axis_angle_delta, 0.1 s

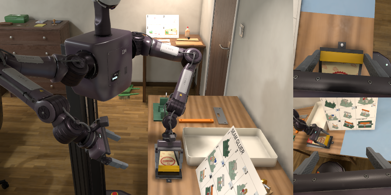R 384 -358 1149, 39 66 -64, 70 -66 -25, 110. L 402 1 843, 22 -38 -90, -87 -50 0, 99. Base. Camera 860 -1002 1740, -45 78 -44, 86 51 1

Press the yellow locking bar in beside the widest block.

right position: 0.0 0.0 0.0
left position: 0.0 0.0 -0.1; rotation: -0.41 0.85 0.32 0.8; gripper: 8.8
